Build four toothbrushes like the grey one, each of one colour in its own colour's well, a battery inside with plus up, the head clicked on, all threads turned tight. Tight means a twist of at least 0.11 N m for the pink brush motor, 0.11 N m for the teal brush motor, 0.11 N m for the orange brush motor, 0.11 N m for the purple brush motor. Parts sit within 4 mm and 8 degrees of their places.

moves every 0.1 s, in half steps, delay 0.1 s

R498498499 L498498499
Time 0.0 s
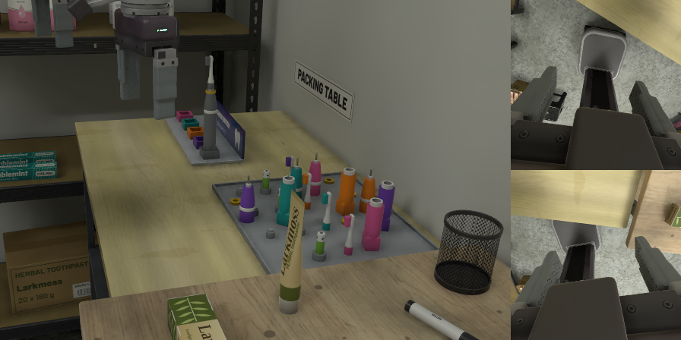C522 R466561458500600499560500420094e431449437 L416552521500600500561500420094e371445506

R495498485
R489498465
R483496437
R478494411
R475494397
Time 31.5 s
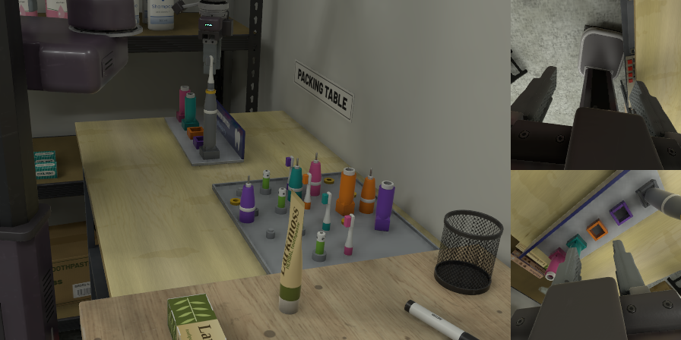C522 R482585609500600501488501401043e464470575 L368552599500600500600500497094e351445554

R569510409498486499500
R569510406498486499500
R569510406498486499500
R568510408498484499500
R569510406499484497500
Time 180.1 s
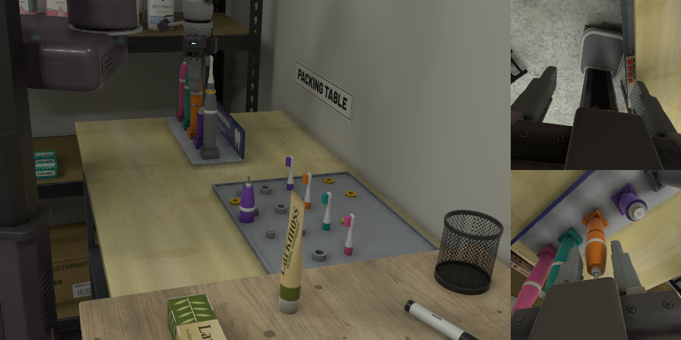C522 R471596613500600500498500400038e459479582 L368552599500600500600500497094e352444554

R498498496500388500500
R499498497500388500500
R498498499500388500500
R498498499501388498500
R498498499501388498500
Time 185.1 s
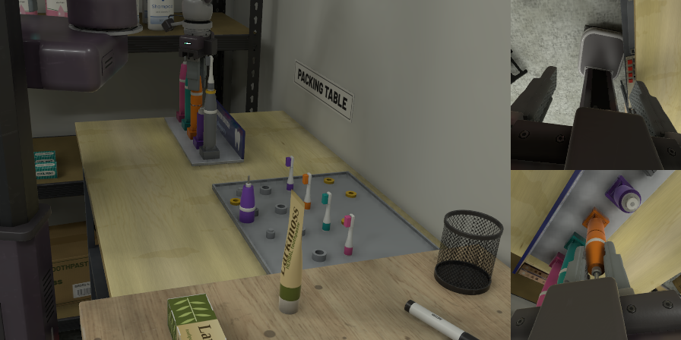C522 R471597613500600500455500411023e459479582 L368552599500600500600500497094e352444554

R499498497500614500500
R499498497500612500500
R498498499500612500500
R498498499500604500500
R499498497500566500500
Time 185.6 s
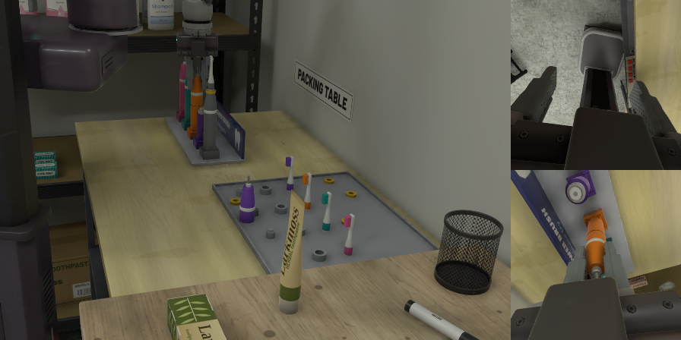C522 R471597613500600500401500484023e459479583 L368552599500600500600500497094e352444554

hold
R498498499500504500500
hold
R499498497500500500515
hold
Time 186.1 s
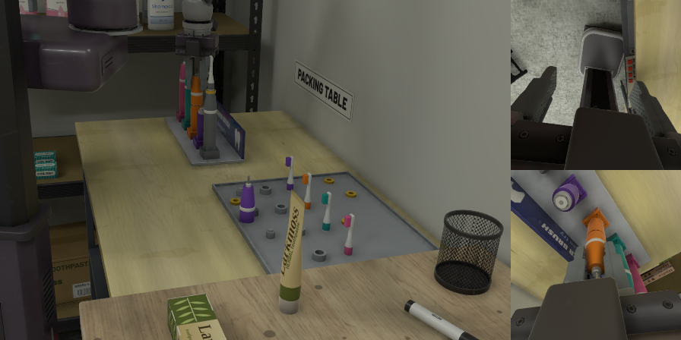C522 R471597613500600499401500514027e459479583 L368552599500600500600500497094e352444554

hold
hold
R498496499502492501500
R498498499500454500500
R499498497501412498500
R498498499501392498500
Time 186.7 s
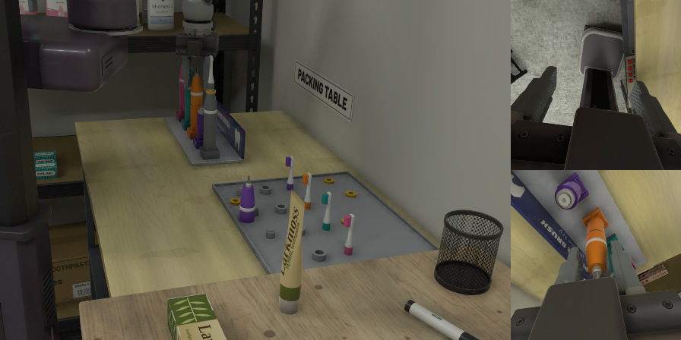C522 R471597613500600500400500507038e459479582 L368552599500600500600500497094e352444554

R497498498500390500500
R497498498500388500500
R499498497500388500500
R499498497500388500500
R499498497501388498500
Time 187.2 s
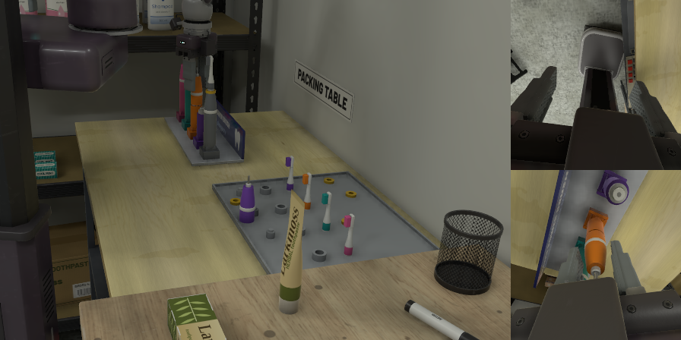C522 R471597613500600500448500414038e459479582 L368552599500600500600500497094e352444554

R498498499501388498500
R498498499500388500500
R498498499500388500500
R499498497500388500500
R499498497501388498500
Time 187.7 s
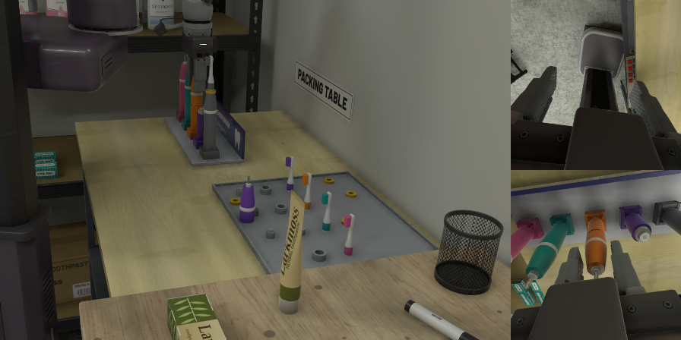C522 R471597613500600500548500412038e459479582 L368552599500600500600500497094e352444554

R499498497501388498500
R499498497499390497500
R498498499498388499500
R498498499500388500500
R498498499500388500500
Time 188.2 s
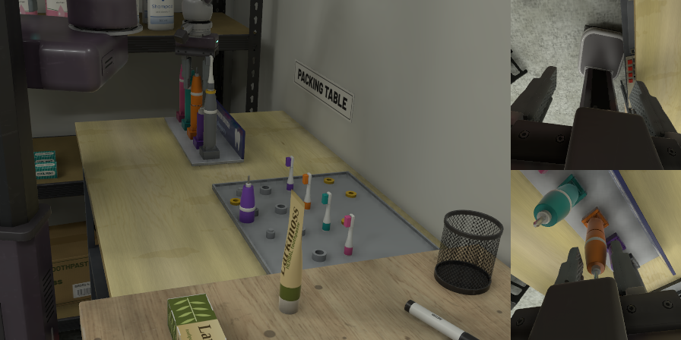C522 R471597613500600500600500496038e459479582 L368552599500600500600500497094e352444554

R499498497501388498500
R499498497501388498500
R499498497500388500500
R498498499500388500500
R498498499501388498500
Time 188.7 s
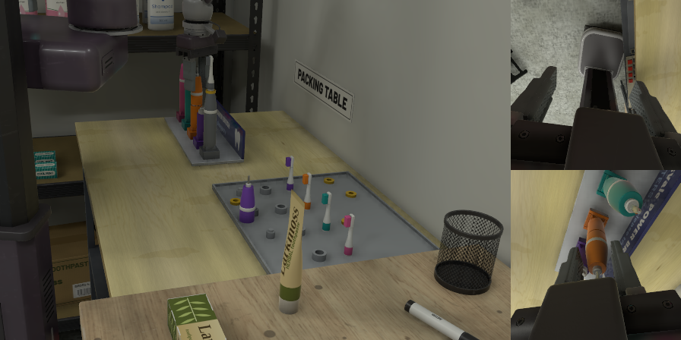C522 R471597613500600500553500585038e459479582 L368552599500600500600500497094e352444554

R499498497501388498500
R499498497501388498500
R498498499500388500500
R498498499500388500500
R499498497501396498500
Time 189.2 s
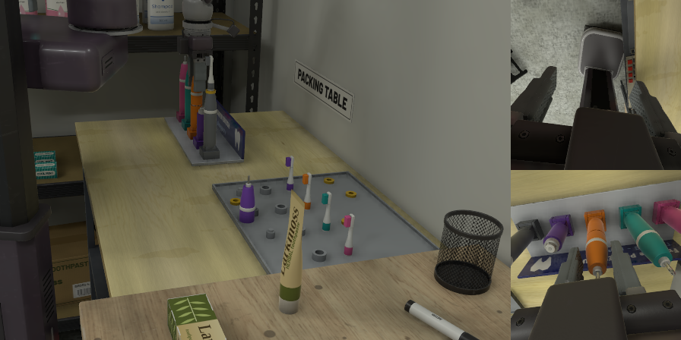C522 R471597613500600500454500589038e459479582 L368552599500600500600500497094e352444554

R499498497501434498500
hold
hold
R498498499500500500462
hold
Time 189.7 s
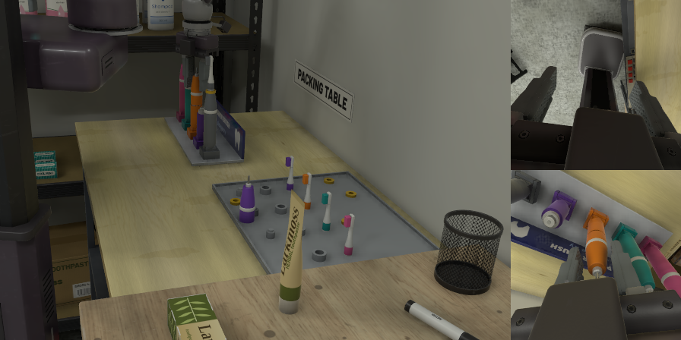C522 R471597613500600500417500556038e459479582 L368552599500600500600500497094e352444554

hold
hold
R499498497500508500500
R499498497502548501500
R498498499502588501500
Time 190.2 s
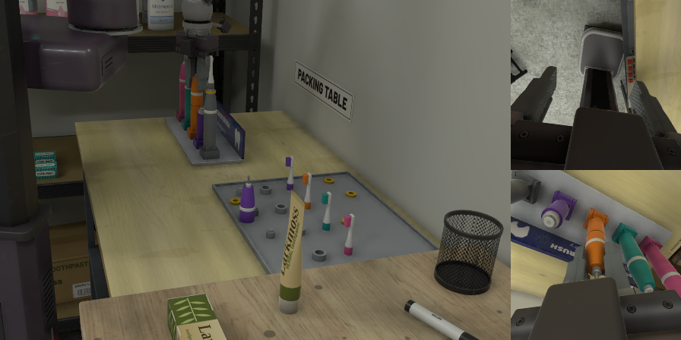C522 R471597613500600500418501557023e459479582 L368552599500600500600500497094e352444554

R498498499500608500500
R498498499500612500500
R498498499500612500500
R498498499502612501500
R499498497502612501500
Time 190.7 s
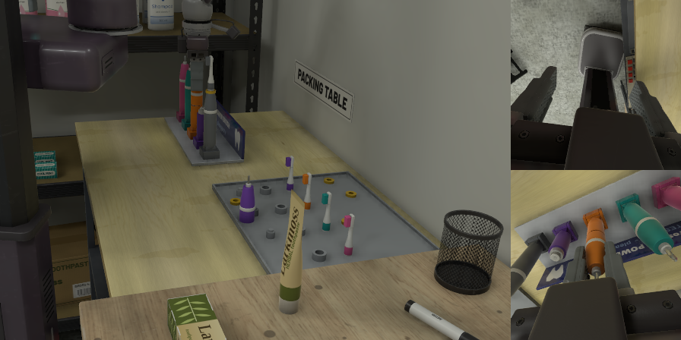C522 R471597613500600500498501600023e459479583 L368552599500600500600500497094e352444554

R499498497502612501500
R498498499500612500500
R498498499499612502500
R498498499500612500500
R499498497500612500500
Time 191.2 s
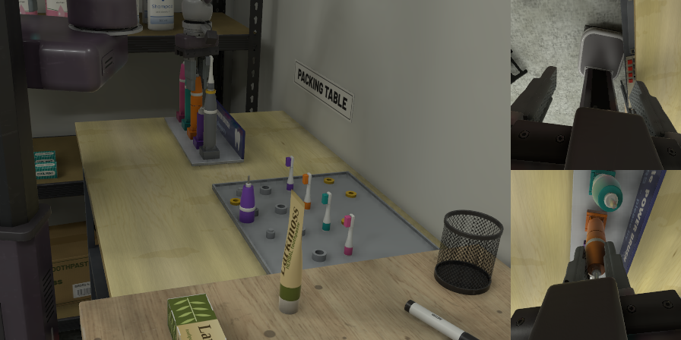C522 R471597613500600500585500552023e459479583 L368552599500600500600500497094e352444554

R499498497502612501500
R499498497502612501500
R498498499500612500500
R498498499499612502500
R499498497500612500500
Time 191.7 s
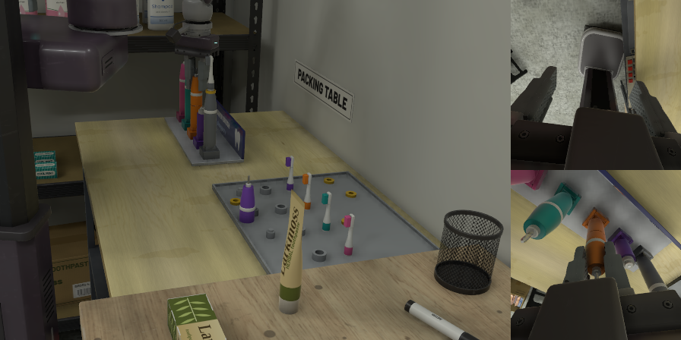C522 R471597613500600500593500462023e459479583 L368552599500600500600500497094e352444554

R499498497500612500500
R499498497500614500500
R499498497500612500500
R499498497500612500500
R499498497500612500500
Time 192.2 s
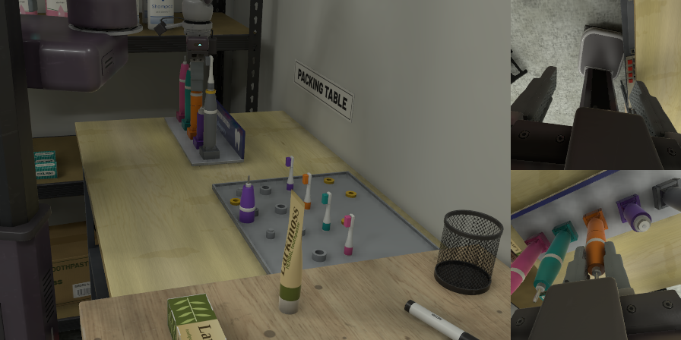C522 R471597613500600500503500400023e459479583 L368552599500600500600500497094e352444554

R499498497500612500500
R499498497500612500500
R498498499500612500500
R498498499500612500500
R498498499500612500500
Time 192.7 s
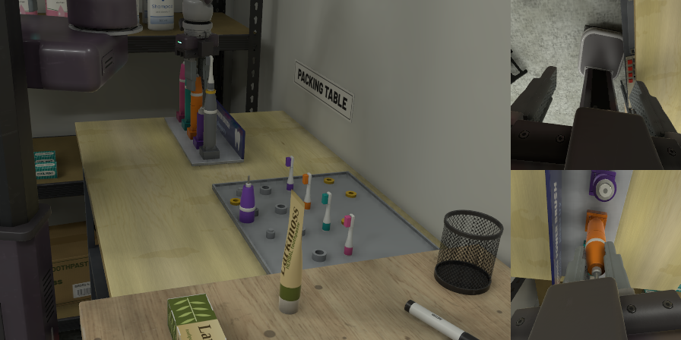C522 R471597613500600500415500447023e459479583 L368552599500600500600500497094e352444554

R499498497500604500500
R499498497500566500500
R499496497500524500500
hold
hold
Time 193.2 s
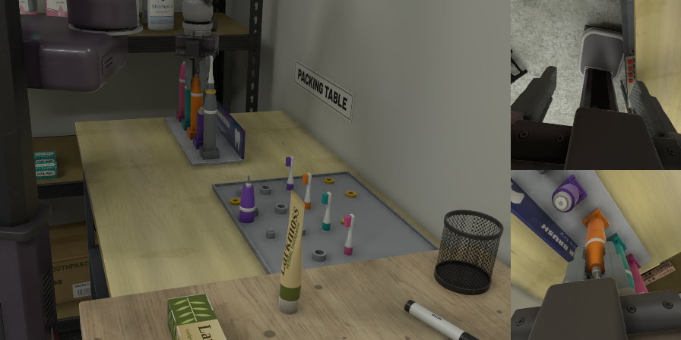C522 R471597613500600500401500515023e459479583 L368552599500600500600500497094e352444554

R497498498
hold
R498498499500500500515
hold
R499498497
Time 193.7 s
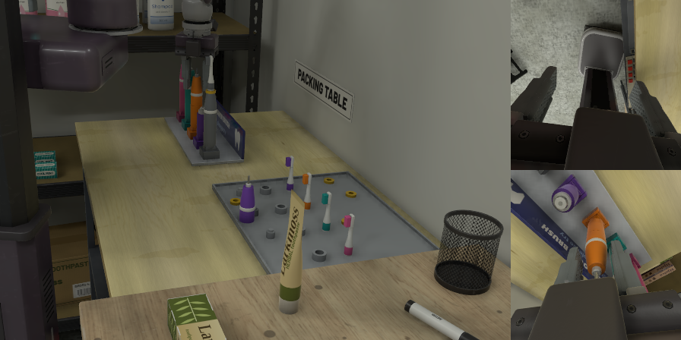C522 R471597613500600500401500515038e459479583 L368552599500600500600500497094e352444554

hold
R499498497500476500500
R498498499500434500500
R498498499500404500500
R498498499500394500500
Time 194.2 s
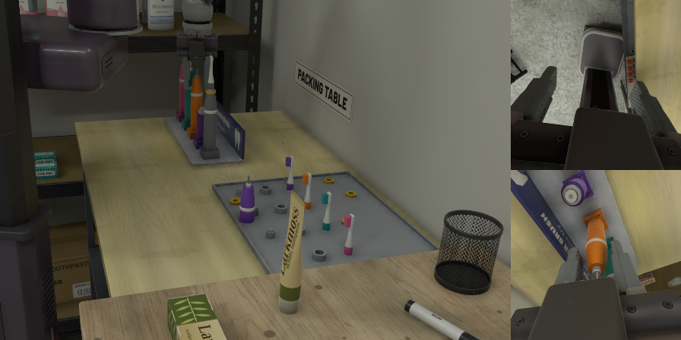C522 R471597613500600499401500483038e459479583 L368552599500600500600500497094e352444554

R499498497500392500500
R499498497502390501500
R499498497503392499500
R498498499501392498500
R498498499498392499500
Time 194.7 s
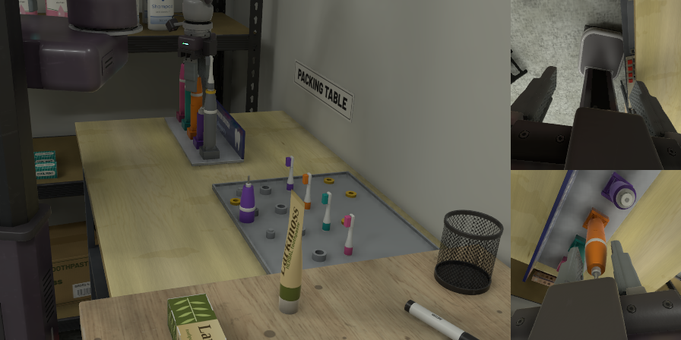C522 R471597613500600500461500408038e459479583 L368552599500600500600500497094e352444554

R498498499500392500500
R499498497500392500500
R499498497501392498500
R499498497501392498500
R497498498500392500500
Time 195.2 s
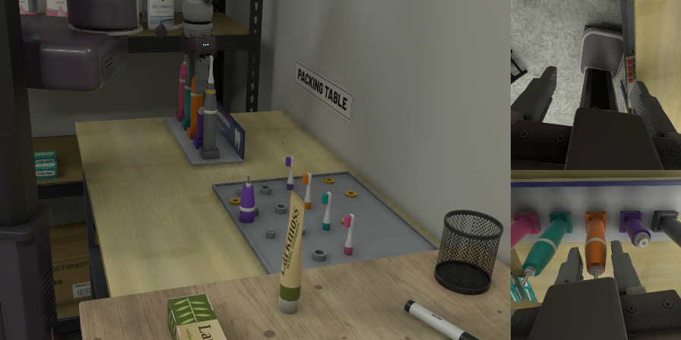C522 R471597613500600500557500418038e459479583 L368552599500600500600500497094e352444554

R498498499500392500500
R498498499500392500500
R499498497501392498500
R499498497501392498500
R499498497499392497500
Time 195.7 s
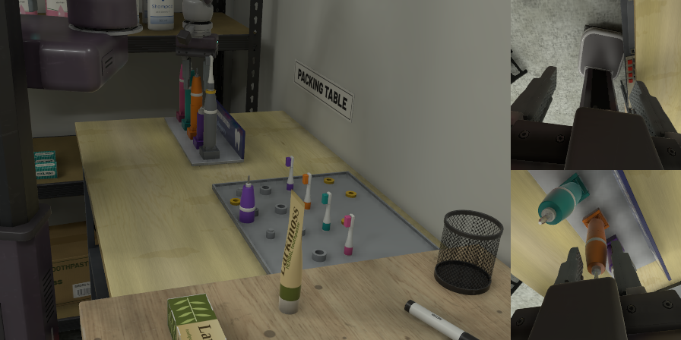C522 R471597613500600500600500504038e459479583 L368552599500600500600500497094e352444554

R499498497499394497500
R498498499500394500500
R498498499500394500500
R499498497500416500500
R499498497500458500500
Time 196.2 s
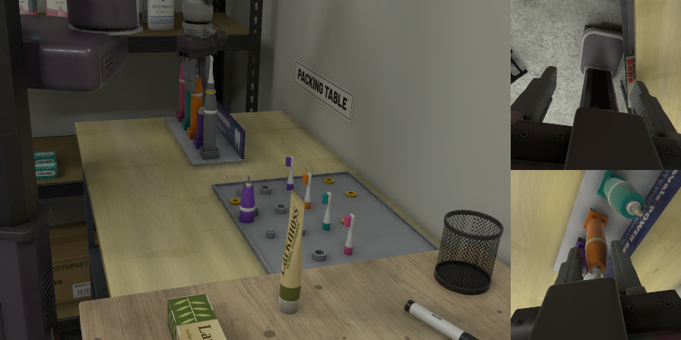C522 R471597613500600500560500580038e459479583 L368552599500600500600500497094e352444554

hold
hold
R498498499501500498462
hold
hold
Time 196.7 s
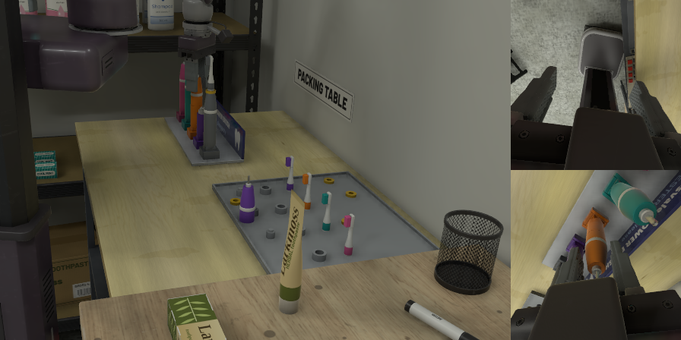C522 R471597613500600500543500590024e459479583 L368552599500600500600500497094e352444554

hold
R499498497500524500500
R499498497500564500500
R499498497499594502500
R498498499499602502500
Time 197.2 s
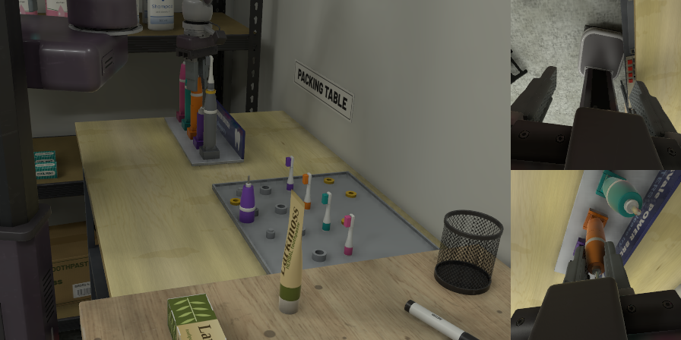C522 R471597613500600500569500572023e459479583 L368552599500600500600500497094e352444554

R497498498500602500500
R497498498500602500500
R499498497502604501500
R499498497502604501500
R498498499502602501500
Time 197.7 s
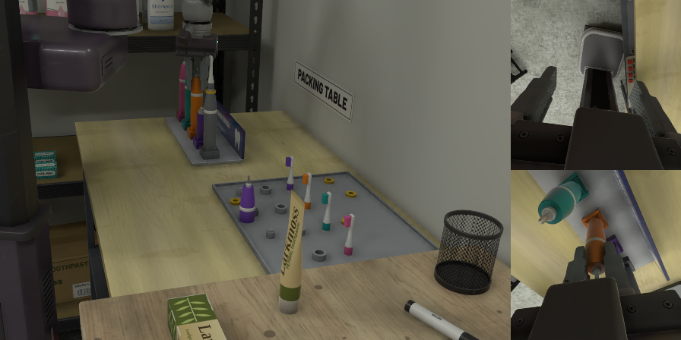C522 R471597613500600500599500485023e459479583 L368552599500600500600500497094e352444554

R498498499499602502500
R498498499499604502500
R498498499502604501500
R498498499502604501500
R498498496500606500500
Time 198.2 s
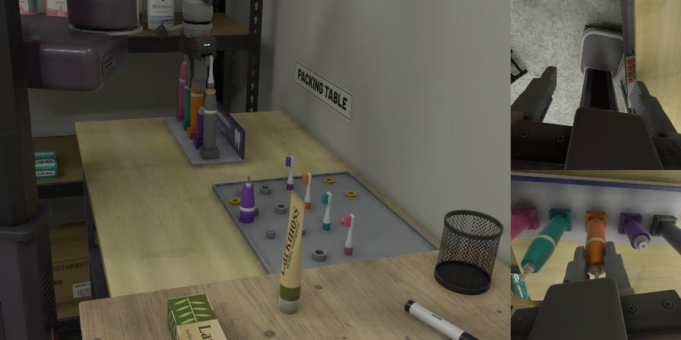C522 R471597613500600500554500416023e459479583 L368552599500600500600500497094e352444554

R499498497500584500500e497504493 Le500498500
R499500497500544500500
hold
hold
R499500497500502500517
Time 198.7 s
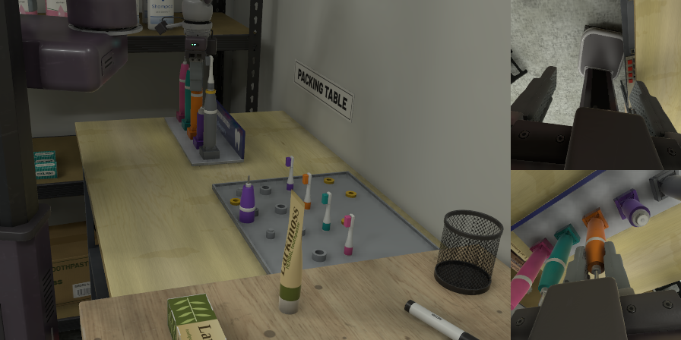C522 R471597613500600500501500400023e459479582 L368552599500600500600500497094e352444554

hold
hold
hold
R498494499
R498474499500494500500
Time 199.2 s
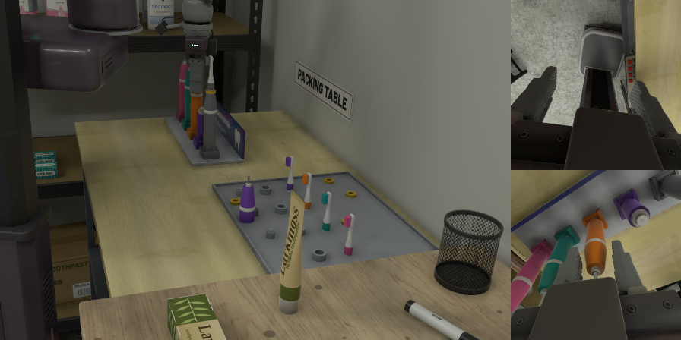C522 R471597613500600500500500400040e459479582 L368552599500600500600500497094e352444554

R498448499500488500500
R498418499500480500500
R498398496500474500500
R499388494500470500500
R501390487500466500500
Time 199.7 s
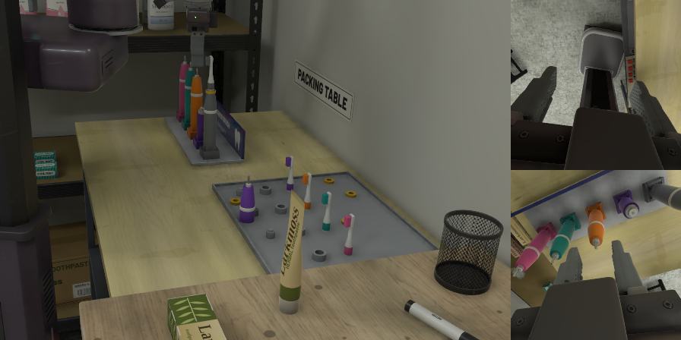C522 R471579613500600500517500401040e456468575 L368552599500600500600500497094e352444554

R508404472500464500500
R514424452497464501500
R522450428497462501500
R529476409498462499500
R532500397498464499500
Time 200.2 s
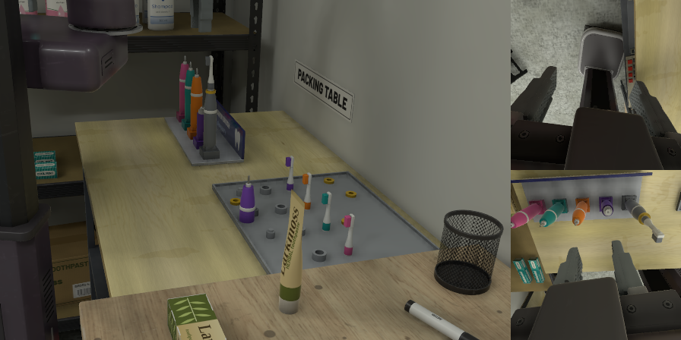C522 R475559601500600501548500412040e452454558 L368552599500600500600500497094e352444555

R531514394498468499500
R532524393498470499500
R532526393498470499500e516490467 Le501500498
R532526393498470499500e522492473
R532526393497470498500e528494475 Le500500500
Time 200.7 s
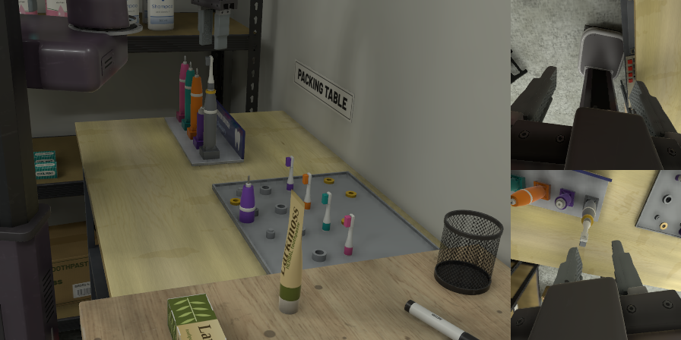C522 R483564574499600501571501430040e454451545 L368552599500600500600500497094e352444555

R534526391497470498500
R534526391497470498500
R532526390497470498500
R532528390497470498500
R531526392497470498500
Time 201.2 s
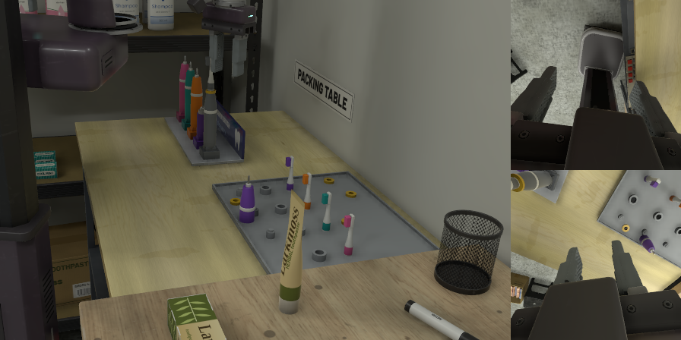C522 R492571546499600501588501452040e462451537 L368552599500600500600500497094e352444555

R531526392497470498500
R531530392497468498500
R530536396497468498500
R526550403497468498500
R522566412497466498500
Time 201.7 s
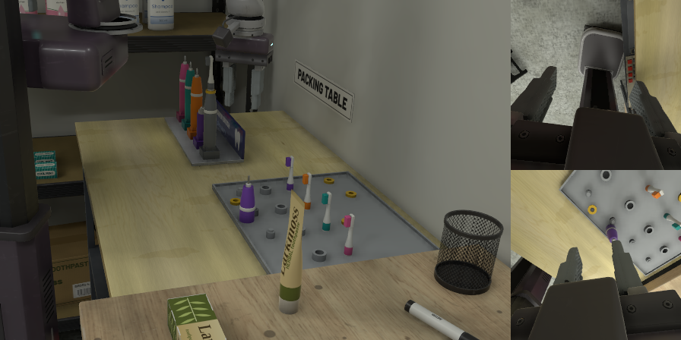C522 R500578522500600501597501476040e473457524 L368552599500600500600500497094e352444555

R519582432497464498500
R511590453496464500500
R504580474497474498500
R499558490497484498500
R497530498498492499500
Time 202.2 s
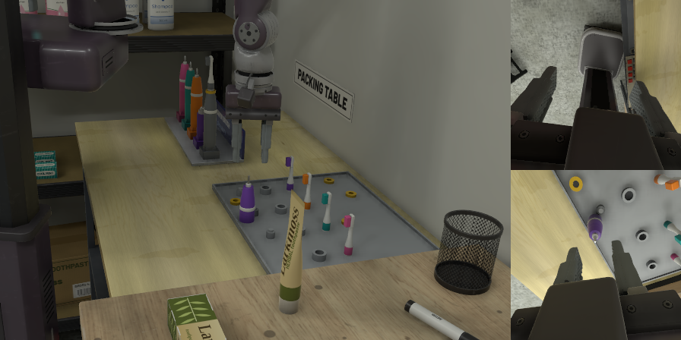C522 R505599507499600501600501506040e489474511 L368552599500600500600500497094e352444554

R497510501
hold
hold
R497518501
R496542502e508540498 Le500500500
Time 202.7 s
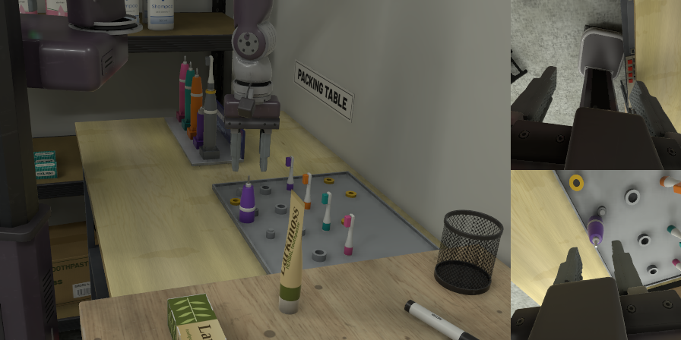C522 R505603506500600500600500509040e491478510 L368552599500600500600500497094e352444554

R496562502e508560498 Le499500502
R499566502e508566498 Le500498500
R497554501e506554499 Le500498500
R497532501e503534499
R497514501e500514500
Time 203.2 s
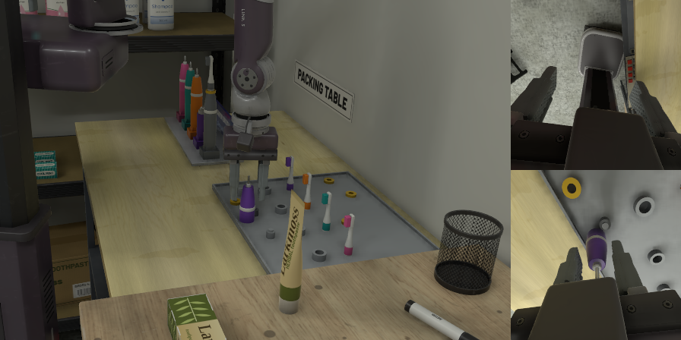C522 R504619507499600500600501509040e494492510 L368552599500600500600500497094e352444555

hold
hold
R498498499500500500460
R498498499
hold
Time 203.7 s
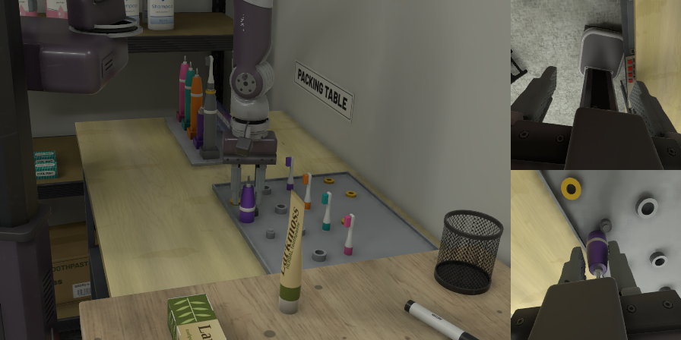C522 R504620507500600500600500509031e494494510 L368552599500600500600500497094e351445554

hold
R497494501
R498476503500494500500e496478502
R496458507500486500500e494460506 Le503494507
R482446524500476500500e490448520 Le501500503
R466446547500468500500e492444535 Le500504496
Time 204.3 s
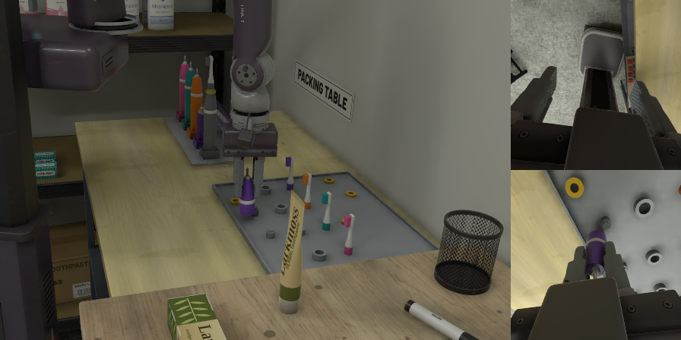C522 R504615507500600500599500514023e493489510 L368552599500600500600500497094e352444555

R453454567500464500500e506450546 Le499504497
R444464581500462500500e508460562 Le499502497
R439468585500460500500e492468576
R439470585502460501500e479472581 Le501500503
R438470586502460501500
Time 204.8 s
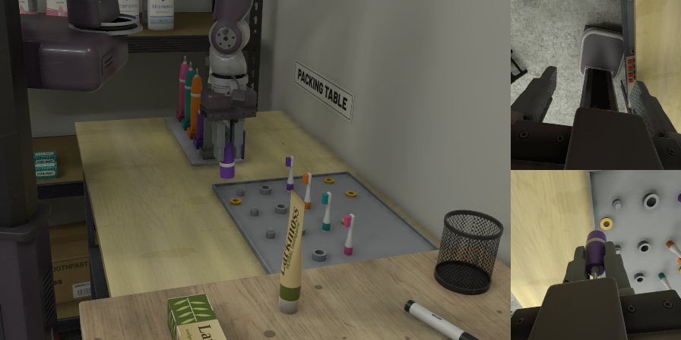C522 R494604522500600499591500542023e491477525 L368552599500600500600500497094e352445554

R438470586502462501500
R438470586502462501500
R438470586503462502500
R442468588503462502500
R447468592503460502500
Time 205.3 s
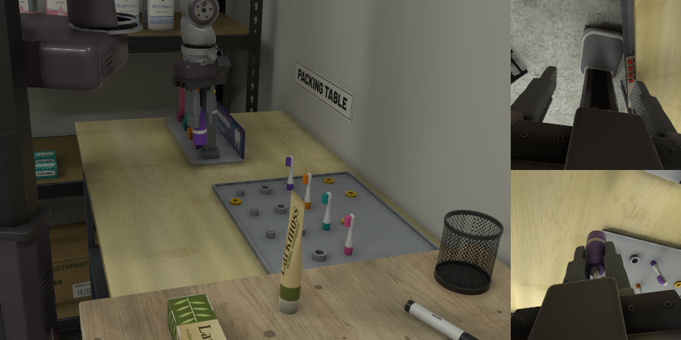C522 R477596547501600499568500574023e479469549 L368552599500600500600500497094e352444554

R457468591501460503500
R468468588501462503500e449472551 Le500502500
R481468585501462503500e457476530
R495468587502462501500e459482509
R509468584503460499500e469488504
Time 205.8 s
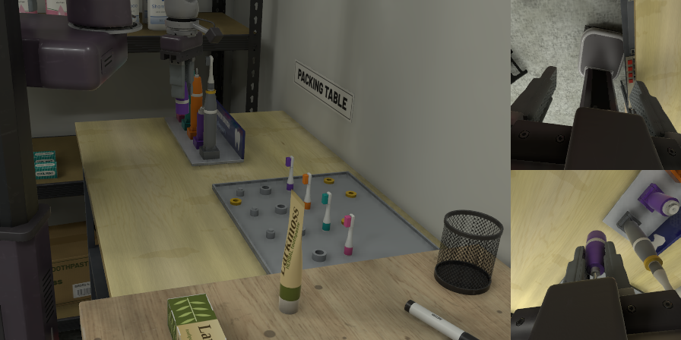C522 R466588571500600499538501593023e463462564 L368552599500600500600500497094e351445554

R515470581502462501500
R528474579502462501500
R537480573500462500500
R534508555500462500500
R524538537501464498500
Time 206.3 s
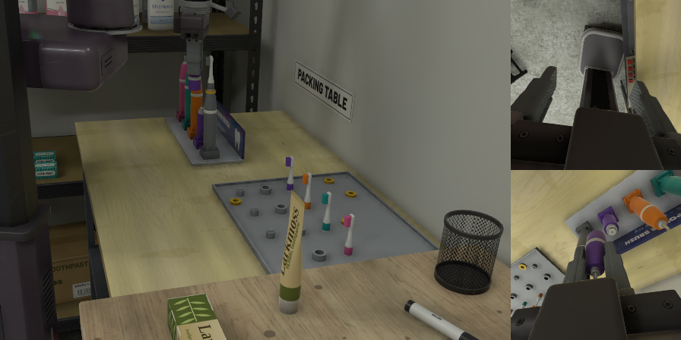C522 R473581592500600499502501600023e460460568 L368552599500600500600500497094e351445554

R513550517503472499500
R503546502503484499500
R500528496501492498500
R498508496501498498500
hold
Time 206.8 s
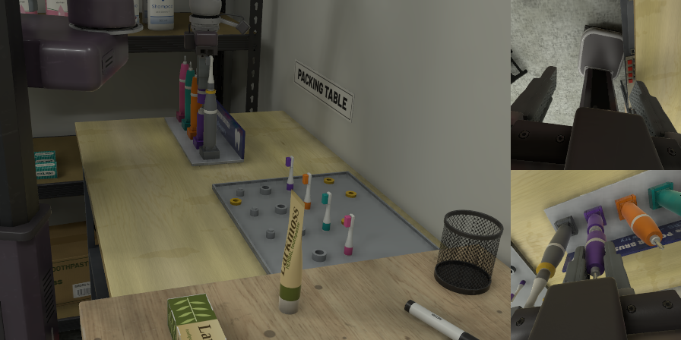C522 R476591597499600499481500598023e464469575 L368552599500600500600500497094e351445554

hold
hold
hold
R498500496
R499504494
R498510496
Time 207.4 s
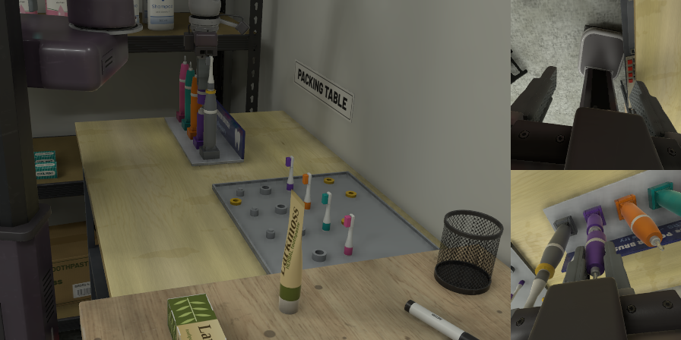C522 R476591597500600500481500598023e464469576 L368552599500600500600500497094e351445554

R499514497
R499518497
R499518497
R498510499
hold
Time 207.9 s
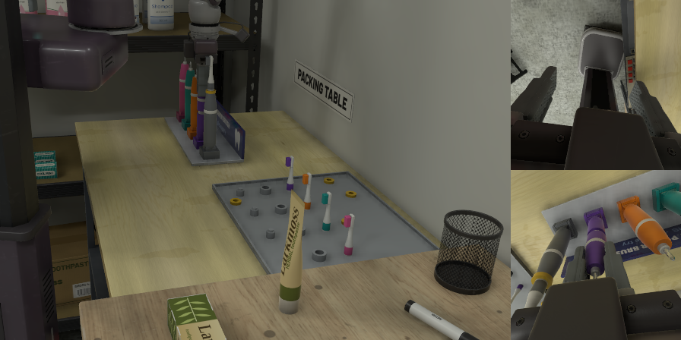C522 R476596597500600500481500598023e466473578 L368552599500600500600500497094e351445554

hold
hold
hold
R498500499502544501500
R498500499502588501500
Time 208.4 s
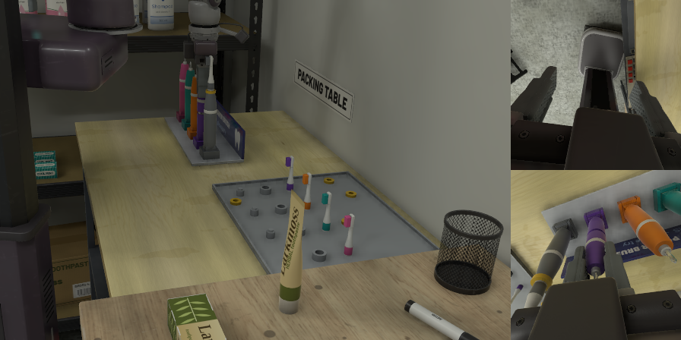C522 R476596597500600499481501598023e466473578 L368552599500600500600500497094e351445554

R498500499500606500500
R498500499500608500500
R498500499503608499500
R499500497503608499500
R501500498500608500500
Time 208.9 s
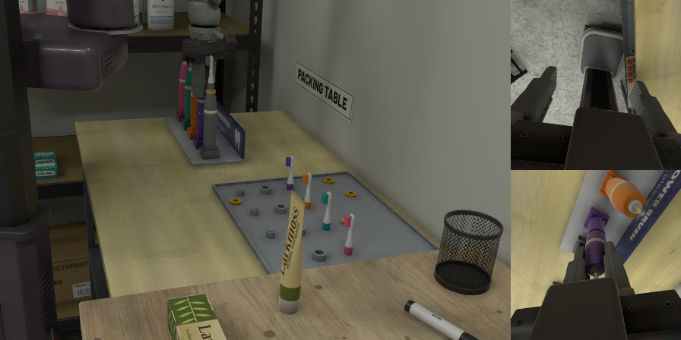C522 R476596597500600500566501575023e466473578 L368552599500600500600500497094e351445554

R500500500500610500500
R501500498501610498500
R501500498501608498500
R501500498501608498500
R501500498498608499500
